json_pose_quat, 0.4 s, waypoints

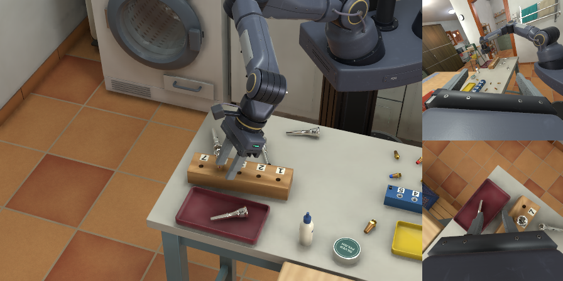R 434 -684 119, 3 -44 -90, -100 -7 1, 42. L 469 92 286, -18 -98 -7, -89 20 -40, 110. Camera 1511 -1075 1252, -70 23 -68, 34 94 -3
{"right": {"position": [0.434, -0.684, 0.119], "rotation": [0.155, 0.714, -0.663, 0.162], "gripper": 0.042}, "left": {"position": [0.469, 0.092, 0.286], "rotation": [0.423, 0.341, -0.648, 0.535], "gripper": 0.110}}

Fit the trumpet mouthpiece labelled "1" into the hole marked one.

{"right": {"position": [0.488, -0.691, 0.058], "rotation": [0.183, 0.622, -0.746, 0.152]}, "left": {"rotation": [0.423, 0.340, -0.648, 0.535]}}
